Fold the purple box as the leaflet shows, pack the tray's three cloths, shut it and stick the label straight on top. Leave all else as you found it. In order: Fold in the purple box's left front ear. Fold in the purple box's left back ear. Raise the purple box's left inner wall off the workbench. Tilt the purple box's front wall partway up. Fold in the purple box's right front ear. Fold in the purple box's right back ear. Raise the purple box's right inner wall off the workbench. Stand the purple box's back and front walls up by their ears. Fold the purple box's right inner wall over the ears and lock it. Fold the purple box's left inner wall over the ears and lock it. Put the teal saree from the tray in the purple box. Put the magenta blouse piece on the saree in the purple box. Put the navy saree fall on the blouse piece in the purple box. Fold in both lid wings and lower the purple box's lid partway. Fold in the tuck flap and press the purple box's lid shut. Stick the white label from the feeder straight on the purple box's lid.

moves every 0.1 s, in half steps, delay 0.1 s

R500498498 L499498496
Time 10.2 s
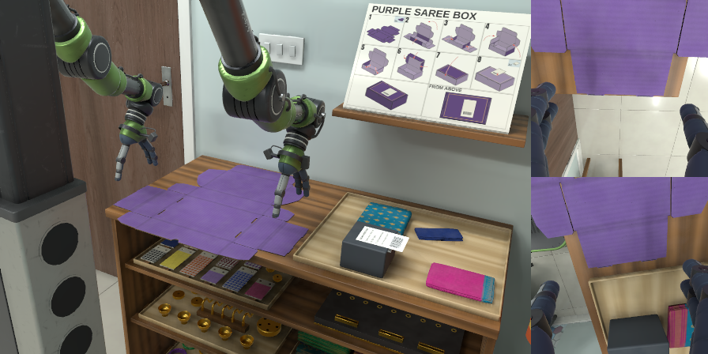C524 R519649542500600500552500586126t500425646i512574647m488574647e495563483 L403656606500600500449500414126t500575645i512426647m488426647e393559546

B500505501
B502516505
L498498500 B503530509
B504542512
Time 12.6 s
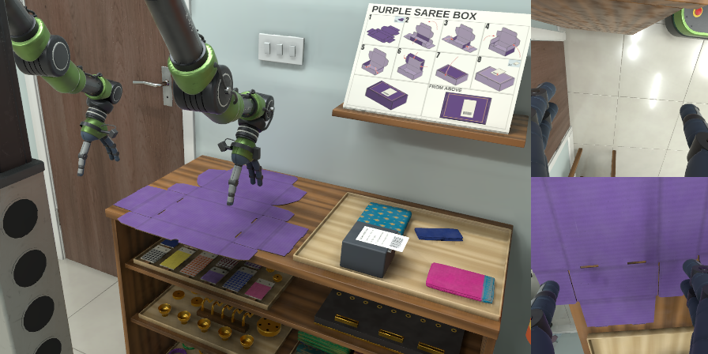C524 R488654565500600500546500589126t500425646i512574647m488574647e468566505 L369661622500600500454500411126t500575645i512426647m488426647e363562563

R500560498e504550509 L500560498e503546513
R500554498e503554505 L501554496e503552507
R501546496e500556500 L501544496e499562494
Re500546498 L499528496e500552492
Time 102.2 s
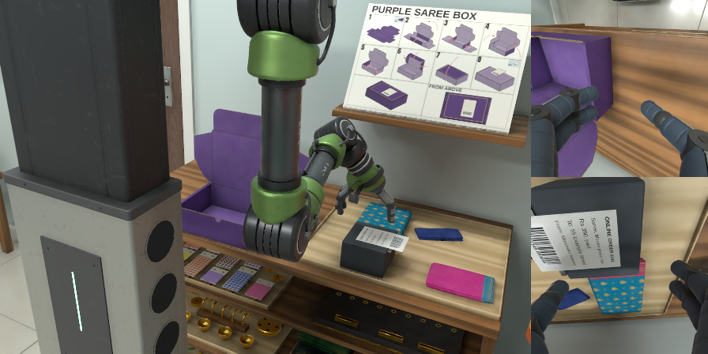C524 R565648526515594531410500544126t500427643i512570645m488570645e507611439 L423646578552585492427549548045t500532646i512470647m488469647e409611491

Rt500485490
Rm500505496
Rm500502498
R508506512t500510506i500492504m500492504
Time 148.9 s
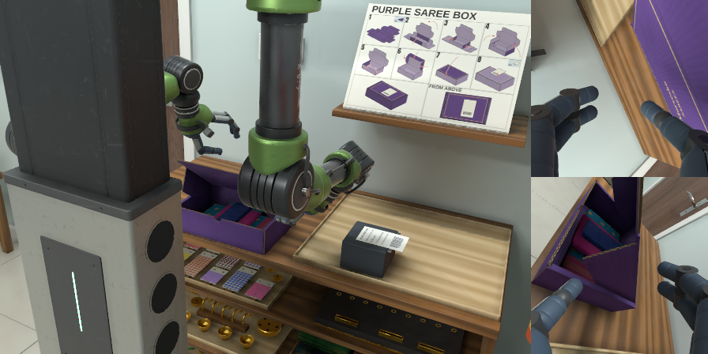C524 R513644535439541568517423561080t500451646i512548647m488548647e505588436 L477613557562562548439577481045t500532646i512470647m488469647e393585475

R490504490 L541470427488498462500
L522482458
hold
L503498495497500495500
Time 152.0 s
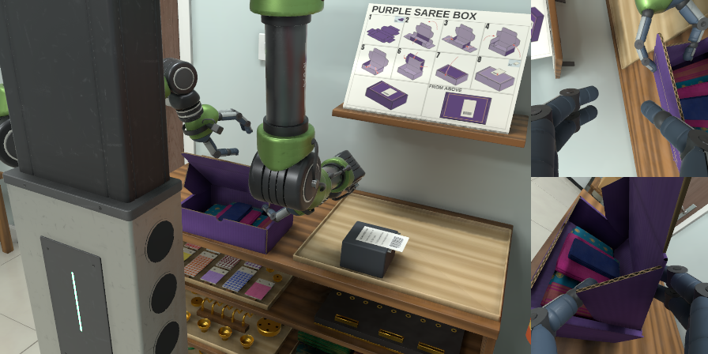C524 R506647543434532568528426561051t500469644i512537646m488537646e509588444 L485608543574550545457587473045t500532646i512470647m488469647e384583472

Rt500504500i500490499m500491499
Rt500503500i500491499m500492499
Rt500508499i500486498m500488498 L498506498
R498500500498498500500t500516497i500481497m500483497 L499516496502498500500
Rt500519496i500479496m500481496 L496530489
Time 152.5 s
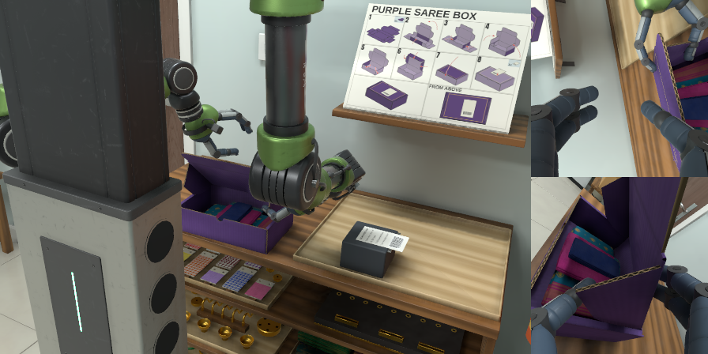C524 R506647543434532568527426562053t500467644i512537647m488537647e509588444 L485608543574550545458587473045t500532646i512470647m488469647e384583472

L494542480502498500500
Rt500516496i500480496 L489552475
Rt500515497i500481497m500483497 L487558475
Rt500514497i500482497 L490564481
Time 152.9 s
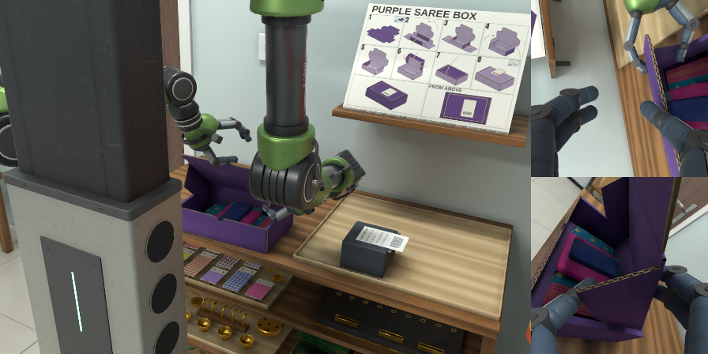C524 R506647543434532568527426562051t500468644i512537646m488537646e509588444 L484613541573550546457587474043t500530645i512470647m488469647e381582471

Rt500513497i500483497m500484497 L494570488t500504501
L500572500t500506501
L506568512
L510562521t500506501
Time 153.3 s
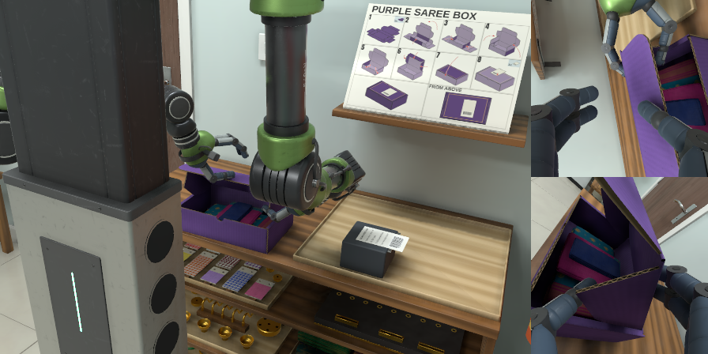C524 R506647543434532568527426561052t500467644i512537646m488536646e510588444 L483623538573551546457586473042t500529645i512470647m488469647e378581470

L512554527t500507502
L512542527t500509502
Rt500515497i500483497m500484497 L508528520t500509502
L502508502t500510502
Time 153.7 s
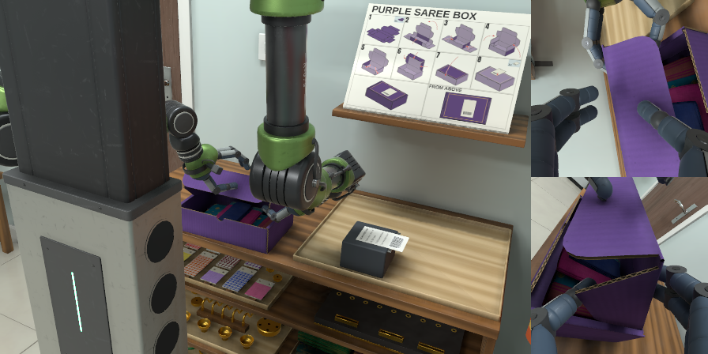C524 R506647544434532568527426561052t500467644i512537646m488536646e509588444 L485632542573550546457587474042t500528645i512470647m488469647e381582471

L489488483
L487478475t500507501
L488482479
L494490488t500503500
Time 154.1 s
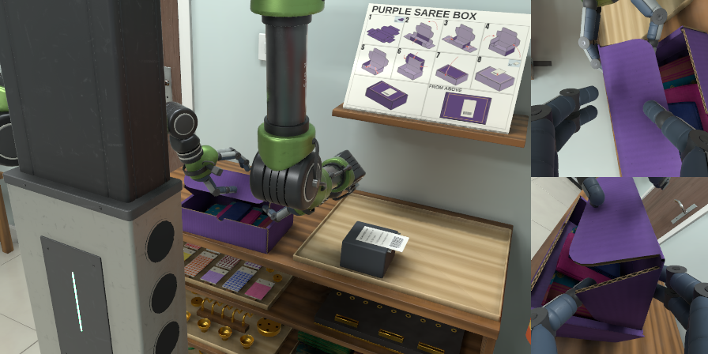C524 R506647544434532568527426561052t500467644i512537646m488536646e509588444 L484632541573550546457586473048t500535646i512470647m488469647e380581471

Lt500501500
hold
Lt500500499
Rt500511498i500487498m500488498 Lt500499500
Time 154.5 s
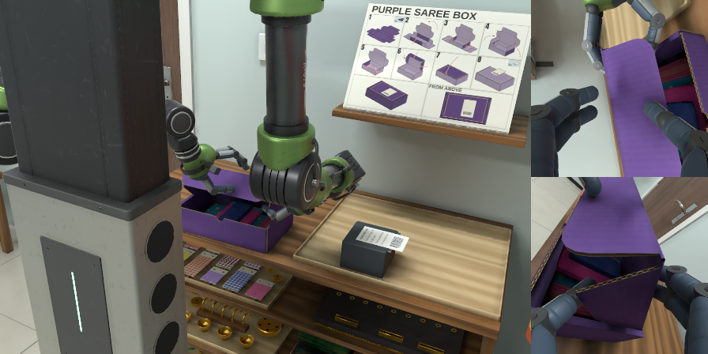C524 R506647544434532568527426561052t500467644i512537646m488536646e509588444 L483631539573550546457587474049t500535646i512470647m488469647e379581470

Rt500504500i500496500m500496500 Lt500499500
R500498500t500499500i500501500m500501500 Lt500499500
R500496500498496500500t500498500i500502500m500502500 Lt500499500
R502496502t500497500i500503500m500503500 Lt500498500
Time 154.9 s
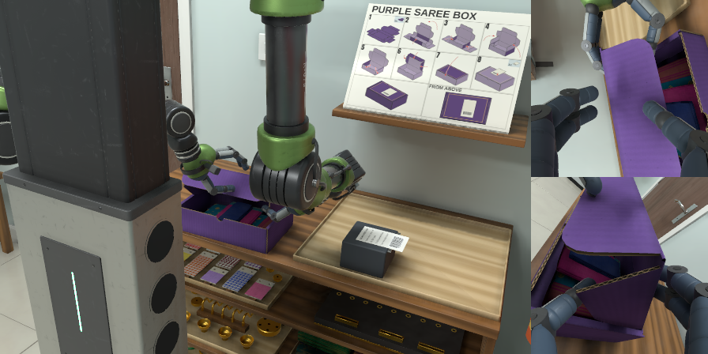C524 R506647543434532568527426562054t500466645i512538647m488538647e509588444 L483631539573550546457586474047t500534646i512470647m488469647e379581470

R502496502t500496500i500504500m500504500
R503496503t500486500i500510500m500510500
R504496501500498500500i500507500m500507500 Lt500499500
R509496498500496500500t500491501
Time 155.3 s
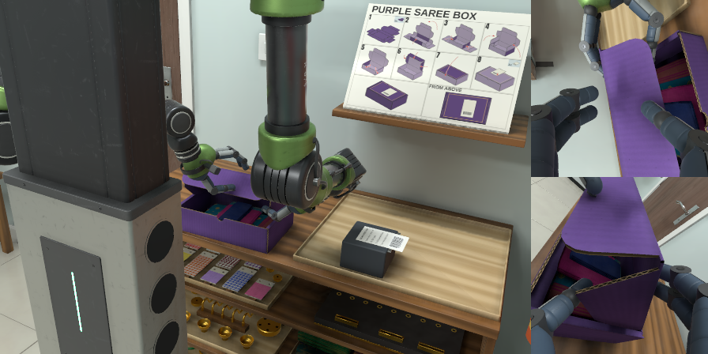C524 R506646544433533566526427563064t500461645i512543647m488542647e510588445 L483631539573550546457587474045t500532646i512470647m488469647e379581470

R535494481i500501500
R566496472500498498500t500506501i500496500m500496500
R584508499505494489500t500512500i500488500m500488500
R586524538511488478500t500512500
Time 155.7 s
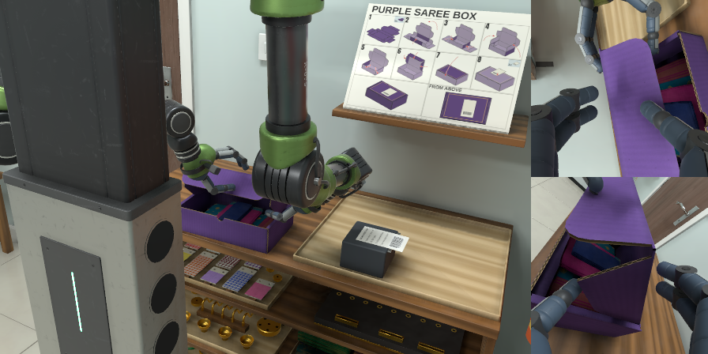C524 R511646542432533565525426563077t500453646i512547647m488546647e511588446 L483631539573550546457587474045t500531645i512470647m488469647e379581470

R573532574513480468500t500512500i500488500m500488500
R559536592512478464500t500504500i500497500m500497500 Lt500501500
R545532597513478460500t500513497i500490498m500490498
R538528595515478460500t500503500i500498500m500498500
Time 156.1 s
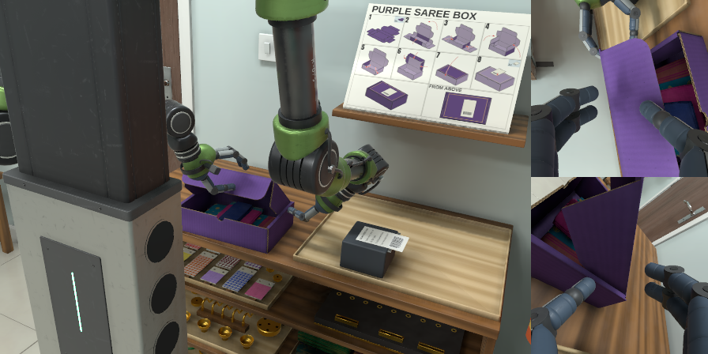C524 R523650550431538562509420560051t500466646i512534647m488534647e519586458 L483630539573550546457587474044t500530645i512470647m488469647e379581470

R531524587517480461500t500512497i500491498m500491498 Lt500502500
R522522583517480461500t500497501i500500501m500501501
R505526577518482459500
R483526572516480458500m500503501 Lt500502501
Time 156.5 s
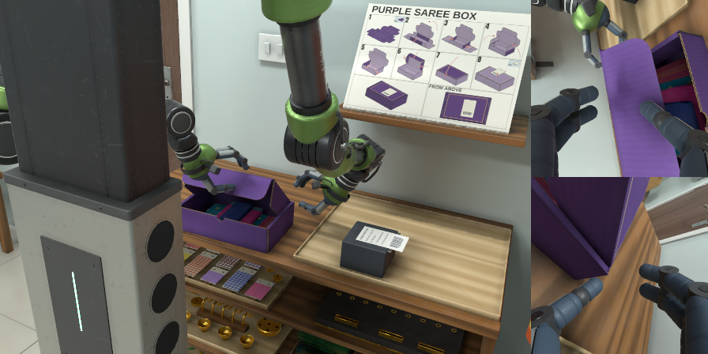C524 R529655565433547557485416552036t500475644i512528645m488528645e525581472 L484630539573550546457587474044t500531645i512470647m488469647e379581470

R455526561514474464500
R432524548510468474500 Lt500503501
R425516530506462485500
R431510513501460494500
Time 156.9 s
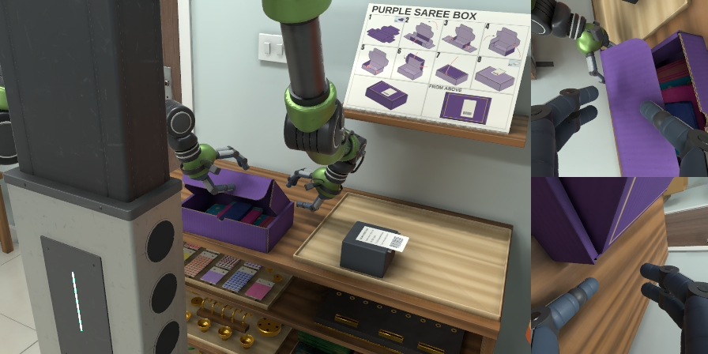C524 R524660575436556552462417542044t500469645i512530647m488530647e524577481 L483630539573550546457587474044t500531646i512470647m488469647e378581470

R454504502500470500500
hold
R490498498
hold
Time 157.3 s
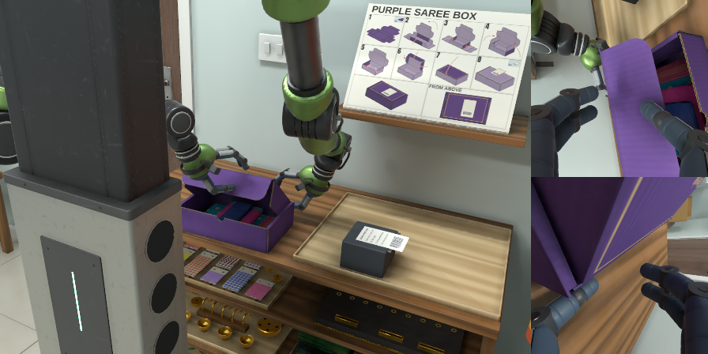C524 R515661577429557540453418533044t500469645i512530647m488530647e523573488 L483631539573550546457587474045t500531646i512470647m488469647e378581470

R498498498
Lt500503500
R497498495 L500504500
R495498493 L502510502500498500500
R494498490 L503518505
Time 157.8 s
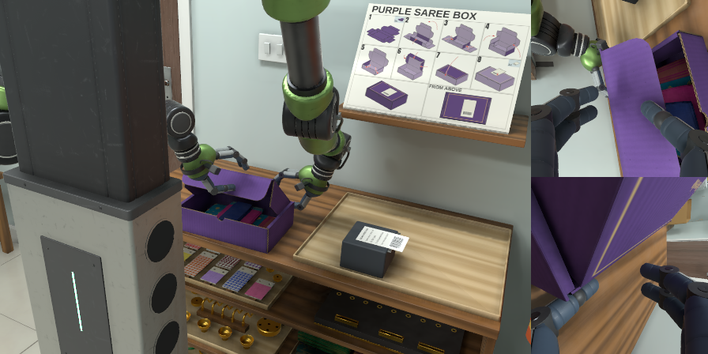C524 R515661577428557540453418533044t500469645i512530647m488530647e523573488 L483631539573550546457587474045t500532645i512470647m488469647e378581470

R495500493500502500500 L505526507
L505534507500498500500
L506542510
L505550507500498502500t500502501
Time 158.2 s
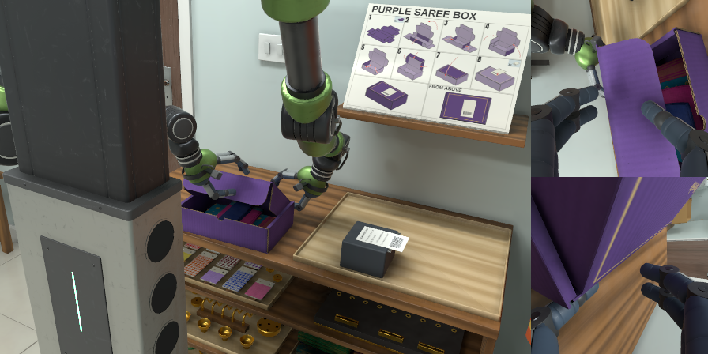C524 R514661576428557540454418533044t500469645i512530647m488530647e522574487 L484635540573550547458586473046t500532645i512470647m488469647e380581471

L503556503497500505500
L503556497496500509500
Rt500499500 L501552494493500511500
L501546494493500513500
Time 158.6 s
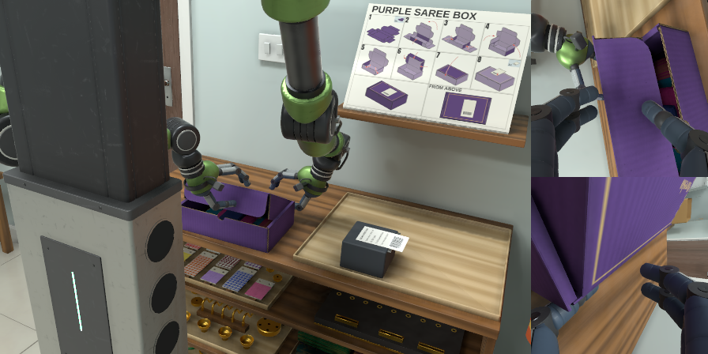C524 R514661576428557540453418533044t500469645i512530647m488530647e522574487 L484645541570554546454584471047t500533646i512470647m488469647e383583473

L503542497491500514500t500501500
L503532497493500513500t500500501
Rt500500501 L502520498t500499500
hold
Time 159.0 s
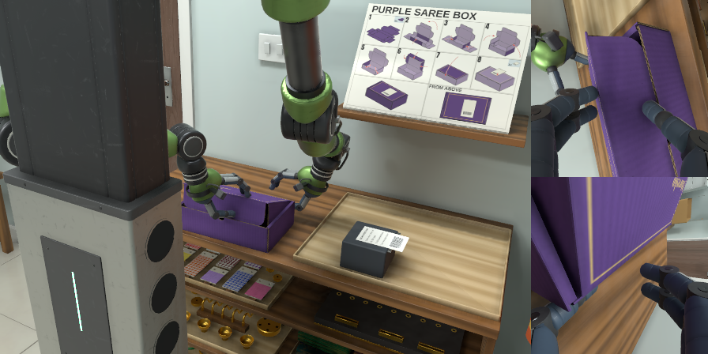C524 R514661576428557540453418533045t500468645i512530647m488530647e522574487 L484650540567560544449580467047t500534646i512469647m488469647e385584475

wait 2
R498498498 L500500500t500499500
hold
Rt500500499 Lt500498499i500502499
Rt500501499 L500500500500500502500t500503499i500497499m500496500
L498500500494502509500t500507499i500493499m500493500
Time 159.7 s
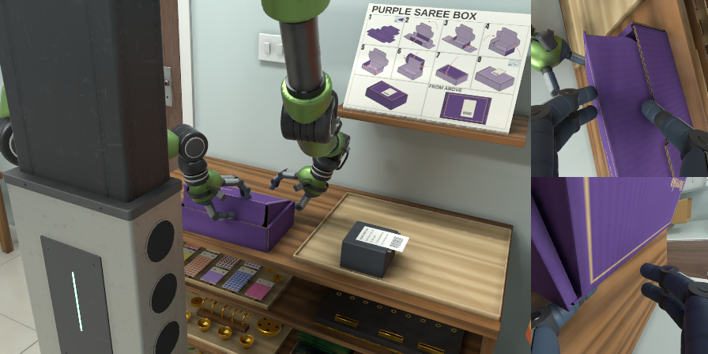C524 R514661576428557540453418533045t500468646i512530647m488530647e522575487 L484651540566561543448579467047t500533646i512468647m488469647e386584476

L494500499488502518500t500508500i500492500
L493500496484502525500i500495500
L491500496481502528500t500502501
L491502494481502530500
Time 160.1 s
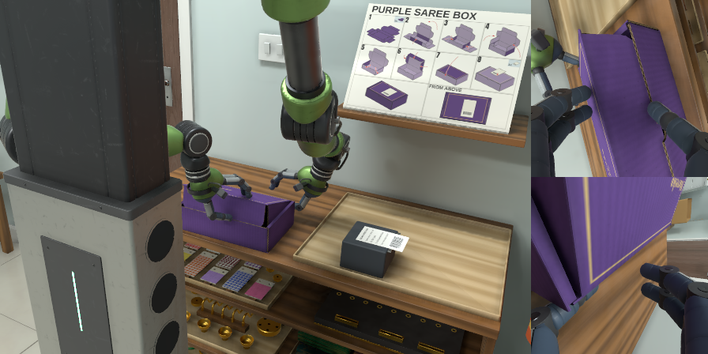C524 R514661576428557540454418533044t500469645i512530647m488530647e522575486 L484651540561568539442573463060t500540645i512462646m488463647e389585477

L491502494481500530500t500499500i500501500
L492506492481500530500
L492510492481500530500i500504501
Rt500499500 L494516490484500523500i500505501
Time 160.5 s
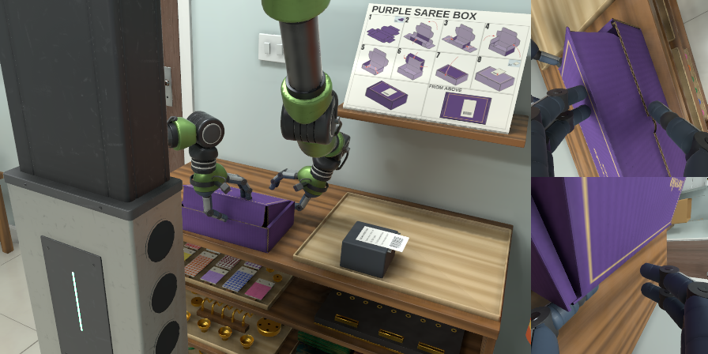C524 R514661576428557540454418533044t500469645i512530647m488530647e522575486 L482652539550581532432559457063t500539646i512458646m488462647e395587481

L496524491i500506501
L494530490i500506500
L496530491i500507500
L495522493
